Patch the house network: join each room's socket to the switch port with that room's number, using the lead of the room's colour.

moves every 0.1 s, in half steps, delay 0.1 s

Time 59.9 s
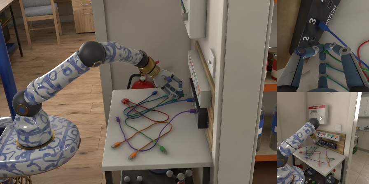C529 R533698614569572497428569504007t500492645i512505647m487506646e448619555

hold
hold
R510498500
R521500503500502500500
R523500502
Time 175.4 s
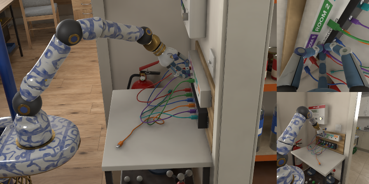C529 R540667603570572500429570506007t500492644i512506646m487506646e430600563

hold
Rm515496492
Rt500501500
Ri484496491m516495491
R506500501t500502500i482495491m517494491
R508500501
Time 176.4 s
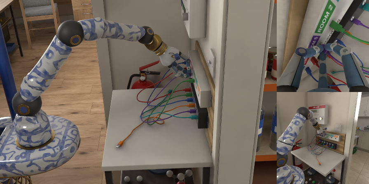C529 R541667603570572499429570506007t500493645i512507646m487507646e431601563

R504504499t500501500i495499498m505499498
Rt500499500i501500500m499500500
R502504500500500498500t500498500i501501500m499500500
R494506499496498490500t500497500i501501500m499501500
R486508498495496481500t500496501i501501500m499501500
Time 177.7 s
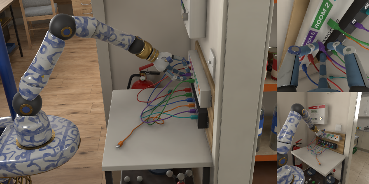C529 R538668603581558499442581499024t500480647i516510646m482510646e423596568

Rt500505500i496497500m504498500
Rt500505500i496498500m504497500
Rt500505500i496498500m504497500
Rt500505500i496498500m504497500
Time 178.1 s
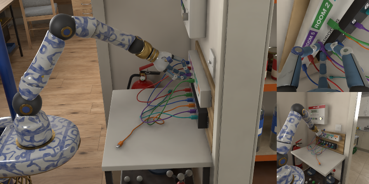C529 R538668603581558499442581499012t500486647i512507647m487508647e423596568

Rt500500499m504498500
Rt500506497i493496496m507496496
R506498499t500508496i492495495m508495495
R512496500t500507498
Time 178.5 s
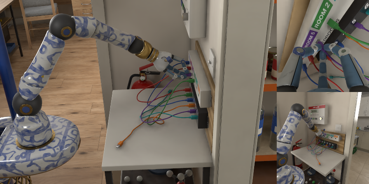C529 R538668603581558499442581499007t500489646i509506646m489506646e423596568

R516494499
R520496499
R522498498
R524500498
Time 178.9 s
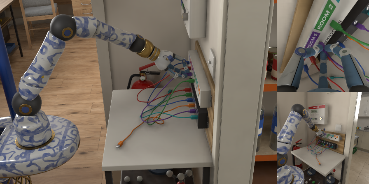C529 R539667604581558499442581499007t500492646i509508646m489508646e424597568

R520500499
hold
hold
R508502501
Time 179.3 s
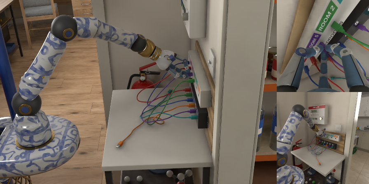C529 R540667603581559499441581499007t500493645i509510646m490510646e425598567

R500500500t500501499i494493497m505494497
R500500500t500500499i498498499m502498499
Rt500500499i500501500m500501500
Rt500499500i501502500m499502500
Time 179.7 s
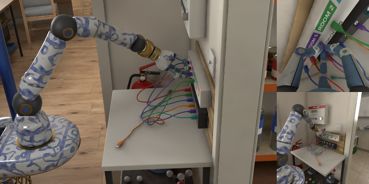C529 R540667603581558499442581499007t500492645i510509647m489509646e424597568

Rt500498501i502502500m498502500
Rt500497501i502502500m498502500
Rt500492501i506502500m495503500
Rt500490501i509502500m493502500
Rt500491501i508501500m495500500
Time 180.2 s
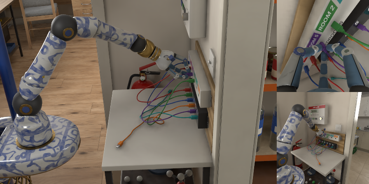C529 R540667604581558499442581499015t500488646i513512646m486512647e424597568

R500500500i503499500m498498500
R496496501
R483480505500498500500t500499500m500499500
R465462510500496502500
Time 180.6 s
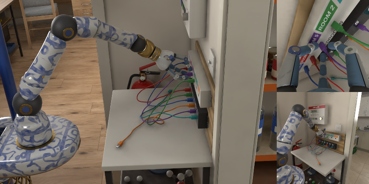C529 R540667604581558499442581499027t500479647i519512646m482511646e424597568

R439452526501488506500
R420452545500478510500
R413464563498470514500
R416482572497464517500
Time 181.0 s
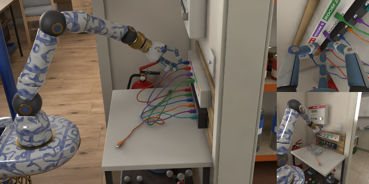C529 R527658610579561507439579494027t500479646i519511646m482511646e414591565

R426496579497460519500
R430504582495460519500
R435512587493458519500
R443520588493458519500
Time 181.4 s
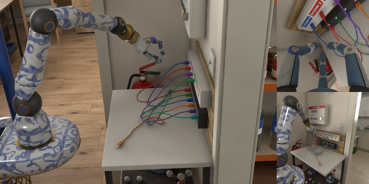C529 R510656627566571525434571473027t500479646i519511646m482511646e409589561

R451530589493458517500
R460540590491458518500
R474558587490462516500
R488576579492464511500
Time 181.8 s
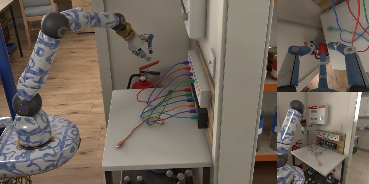C529 R499663647546581537438559449027t500479646i519511646m482511646e420594562

R504592562491468509500
R517602546493476507500
R535608527497488505500
R548606510
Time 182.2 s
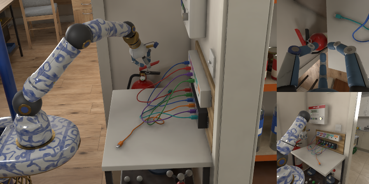C529 R499686662530587540448550430027t500479646i519511646m482511646e441612571

R564598492
R575584476
R575562464
R565538461
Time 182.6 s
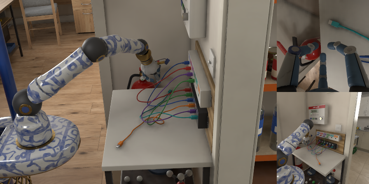C529 R513706660528587540448549430027t500479646i519511646m482511646e451627572

R550522468e517528491
R535512478
R518504489
R505500495
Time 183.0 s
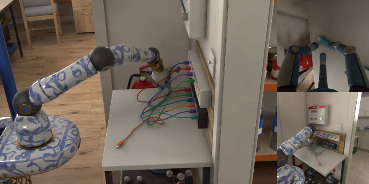C529 R523711654529587540448550430027t500479646i519511646m482511646e454632570

hold
hold
R505508505
R508518511
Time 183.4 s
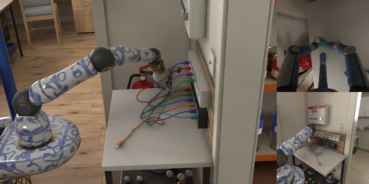C529 R523710654529587540448550430027t500479646i519511646m482511646e454632570

R508524513500500498500
R506524511
R505518507
R503514504
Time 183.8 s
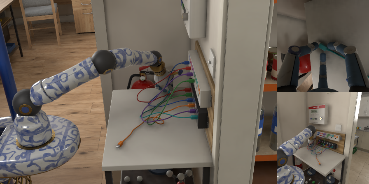C529 R525716656530587540449550430027t500479646i519511646m482511646e456637574

R502506502
R500504502
R500504502
Rt500502500i499500501m501500501
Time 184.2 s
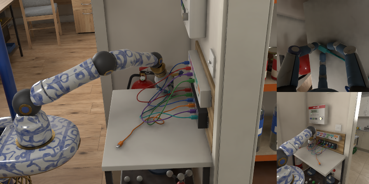C529 R526716657530586540449550430025t500479646i518510646m482510646e456637574

Rt500505500i497499501m503499501
Ri497499501m503499501
Rt500505500i496499500m504498500
Rt500505500i496498500m504498500
Rt500505500i496498500m504498500
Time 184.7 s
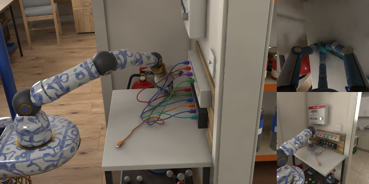C529 R526717657530586540449550430016t500485647i515508646m486507646e456637574

Rt500501500i499501500m501500500
Rt500503498i495499497m505498497
Rt500506497i491496495m510496495
Rt500507496i489495494m512495494
hold
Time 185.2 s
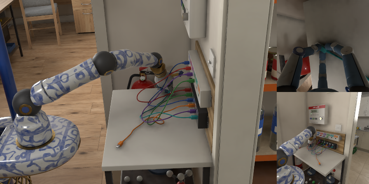C529 R526717657530586540449550430012t500488646i513507646m487506646e456637574

hold
Ri490497495
R496492501t500505498i492498497m509496496
R492480499t500503498i493499497m508497496
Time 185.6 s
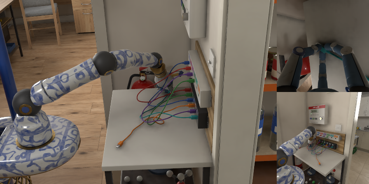C529 R525716657530586540449550430010t500489645i513506645m487506646e456637574

R490466500t500501499
R492462499i492499497m509498496
R496474501
R498490500i491499496m510498495
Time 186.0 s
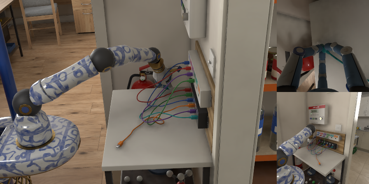C529 R524710657530586540449550430009t500490644i513506645m487505646e454633573

R500498500
Ri490499496
R496500503m511498495
R480500513
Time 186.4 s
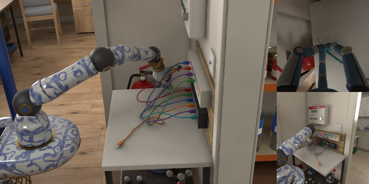C529 R523710657530586540449550430009t500490644i513506645m487505646e454632573

R459498525i489499495m512498494
R430496530
R405492527
R394486511i488498495m513498494
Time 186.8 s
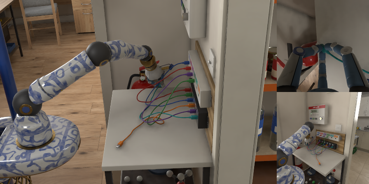C529 R512709662530586540449551430009t500490644i513506645m488505646e451627575

R393482491t500501500m514498493e441420499
R398478470500502500500i487498494
R402474455500506500500m513498494
R410470442500512500500i488499495
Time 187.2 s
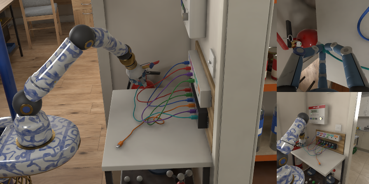C529 R489705659532586541448552432008t500491644i513506645m488506646e438610575

R420468432500516500500t500500501
R433464422500520500500
R446462416502522500500i487499494
R459458407502526498500
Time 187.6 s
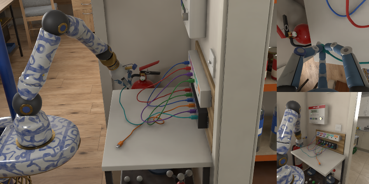C529 R472697643538585537440553440008t500491645i513506645m488506646e416593570

R473456405500528498500t500499500m513498494
R485452405500528498500
R494456412500526498500m514499493
R500466435500520498500
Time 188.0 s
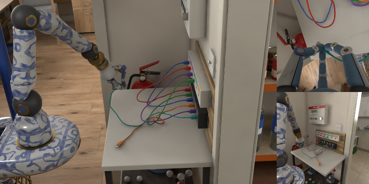C529 R467686620548583529430556456009t500490645i513506645m488506646e387583563

R504476463500514498500e465496494
R506482473500510500500e483498484
R505482471502510500500e483498484
R506482473500508498500e482500489
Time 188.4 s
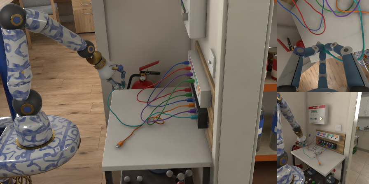C529 R468682613551582525427557463009t500490645i513506645m488506646e380583561

R508484472500508498500e482500491
R509482468500510498500e482500489
R518468448499518496500e475500482
R531454426499528496500e472500476
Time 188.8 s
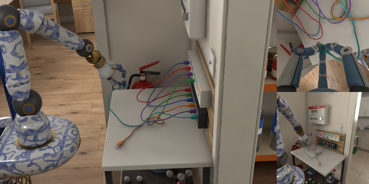C529 R470677604555581520425559470009t500490645i513506645m488506646e376583558

R544448420501530496500e482500479
R554450422501530494500e496500488
R566456431499530494500
R579460437497528494500
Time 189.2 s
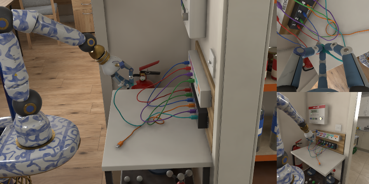C529 R480667589561579510422561486009t500490645i513506645m488506646e374583554

R589466447497526494500
R596474454499526494500
R603482463499522494500
R607494473499518496500
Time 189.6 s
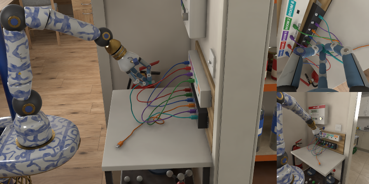C529 R500661577564577497423564501009t500490645i513506645m488506646e384583559

R608506481499514496500
R607516485499510496500
R594522491e586528506
R574524494e572528493
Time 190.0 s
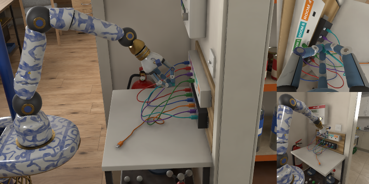C529 R525663573564576490424565507009t500490645i512506645m488506646e409589564

R552520498e553522489
R535516501e535516492
R518510501e519510495
hold
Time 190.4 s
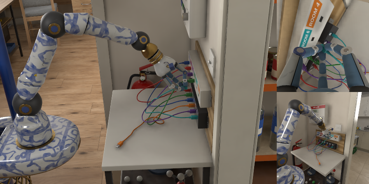C529 R533667572564576490424565507009t500490645i512506645m488506646e418593562

R500500500
hold
R502500500500498502500
R512498502498490512500
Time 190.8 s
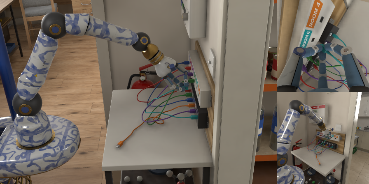C529 R533667572565576491425565507009t500490645i512506645m488506646e418593562

R522496500496484523500e547526466
R522498498497488519500e545526466
R518500497e525516482
R512498502e515510492
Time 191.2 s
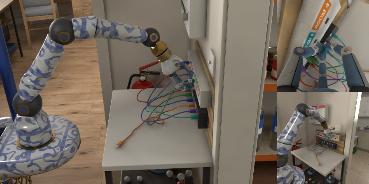C529 R537667572556583494417556500009t500490645i512506645m488506646e425597557

R512500500e513508494
R512500500e513508494
R512500500e513510494
R510500500t500504498i490494495m510494495e510508496
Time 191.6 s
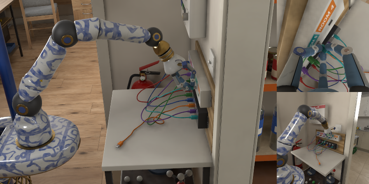C529 R540666572556583494417556499010t500490645i513508646m488508646e428599555

Rm509492495e506502499
hold
R502500500
hold
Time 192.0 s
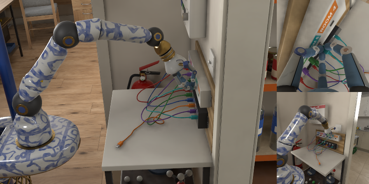C529 R541666572556583494417556499006t500494643i513505645m488505645e429599555

hold
hold
hold
hold
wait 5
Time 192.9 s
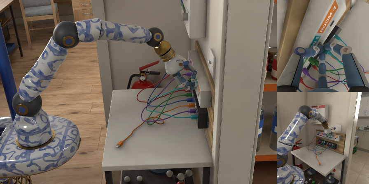C529 R541667572556583494417556499006t500494643i513504645m488505645e429599555

hold
hold
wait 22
R498500500
R494500499500502500500
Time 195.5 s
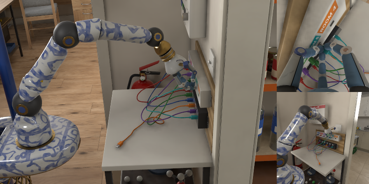C529 R541667572556583494417556499006t500494643i513504645m488505645e429599555

R494498499499506496500e494496499
R496498501499508492500e492494501
R500498500499506494500m510498496
R504500499
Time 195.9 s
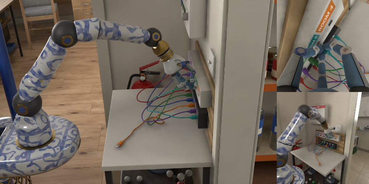C529 R540666572558581492419558502006t500494643i513504645m487503645e427598555

R508500499
R508500499500500498500
R506502499499502484500
R504502497499502470500
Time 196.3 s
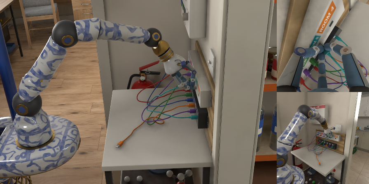C529 R541666572559580491420559503006t500494643i512505645m487504645e428599555

R502502498498500464500t500501500m510498496
R500502500498500464500
R500502502500498474500
R502500502502498486500t500502499i494497497m508498496
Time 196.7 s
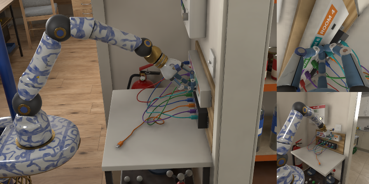C529 R542666572578561490438579502000t500494643i507504643m492503644e420594564

Rt500500501i498498499m504499498
Rt500498503i502501503m501501502
Rt500499503
Rt500501502i500500502m503500501
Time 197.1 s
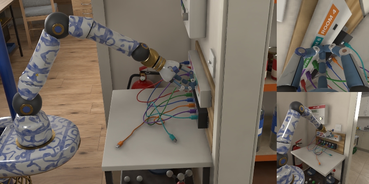C529 R542666572581558491442581503002t500493645i509505645m491504646e420594565

Rt500503501i497498501m504498500
Rm505498500
Ri495497500
R496500501
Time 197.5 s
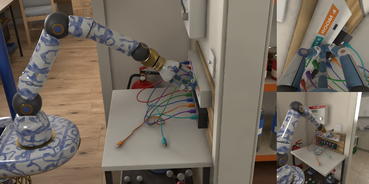C529 R542666572581558491442581503001t500495647i508505647m492505648e419594565

R477496498t500497500i499499499m501500498
R454492491502504502500t500490500i506503499m494503499
R434496480509518507500t500486499i511506498m490506498
R424506470520532511500t500488499i510506499m490506499
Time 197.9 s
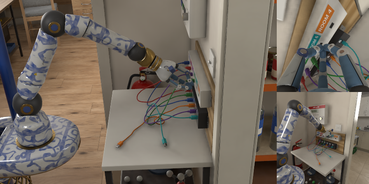C529 R537665571580559491441581504003t500490647i508505647m492505647e415592565

R432516466526540512500
R442522467528546512500
R452526469530548511500
R457530470532548509500
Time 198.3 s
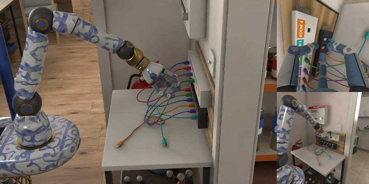C529 R522668564572567480441573535026t500479646i518510646m482510646e407588563

R461532470531548505500
R465534473531546503500
R468538477530546499500
R469544481532546497500
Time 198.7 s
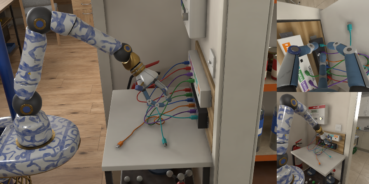C529 R513675558561575474458558570026t500479646i518511646m482511646e405587563

R469548487532546495500
R472554488529546491500
R474564492529546489500
R477570496526544488500
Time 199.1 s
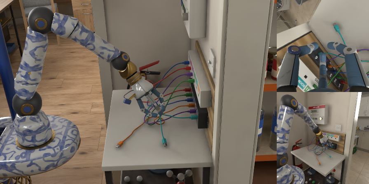C529 R506686554555579472489540591026t500479646i518511646m482511646e407588564

R484564501519530491500
R490558502511518494500e526520547
R496550501506512497500e522526575
R502538500502506498500e519530582
